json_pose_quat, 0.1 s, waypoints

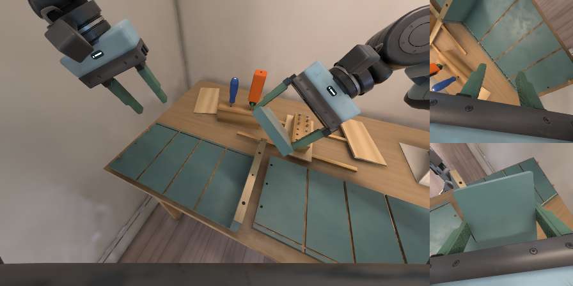R 445 -127 231, -12 71 -69, 67 57 47, 99. L 484 139 268, 8 -33 -94, -17 92 -34, 50. Base. Head 0 50. Camera 221 0 444, 64 0 -77, 0 -100 0
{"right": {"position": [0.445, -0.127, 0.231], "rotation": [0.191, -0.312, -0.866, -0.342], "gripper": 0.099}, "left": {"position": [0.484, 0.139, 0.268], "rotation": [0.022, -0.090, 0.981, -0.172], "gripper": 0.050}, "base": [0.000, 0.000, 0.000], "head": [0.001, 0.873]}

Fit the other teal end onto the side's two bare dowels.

{"right": {"position": [0.434, 0.014, 0.236], "rotation": [0.117, -0.057, -0.856, -0.500], "gripper": 0.080}, "left": {"rotation": [0.020, -0.086, 0.981, -0.171]}, "base": [0.000, 0.000, 0.001], "head": [0.006, 0.875]}
